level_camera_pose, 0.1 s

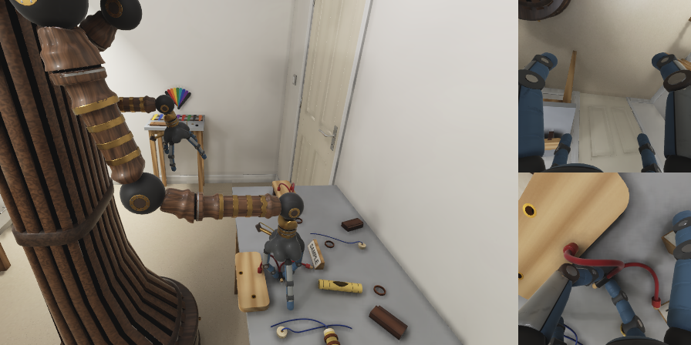R 122 740 694, 0 100 0, 99 0 14, 11, tips 0 -16 178, 134 0 167, 0 15 178, -133 0 168. L -343 568 1290, 19 94 29, -94 8 34, 195, tips 0 110 179, 110 0 179, 0 -110 179, -110 0 179. Base. Camera 757, 3 45 89, 100 -6 0
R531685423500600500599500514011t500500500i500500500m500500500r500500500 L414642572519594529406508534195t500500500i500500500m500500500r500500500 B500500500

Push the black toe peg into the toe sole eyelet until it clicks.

R531685423500600500599500514000t500507497i492500505m500490494r506500504
